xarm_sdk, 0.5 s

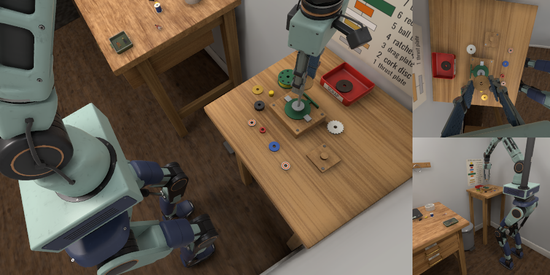R 553 -84 983, -1 0 -100, -93 -37 1, 42. Base. Camera 246 -355 1479, 8 48 -87, 85 -49 -19
arm.set_servo_cartesian([552.5, -84.4, 982.6, 179.7, 0.2, -68.4])
arm.set_gripper_position(259)
base.move(0.0, 0.0, 0.0)

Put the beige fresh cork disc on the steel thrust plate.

arm.set_servo_cartesian([553.5, -82.8, 973.9, 179.6, 0.2, -68.4])
arm.set_gripper_position(227)
base.move(-0.1, -0.1, 0.0)
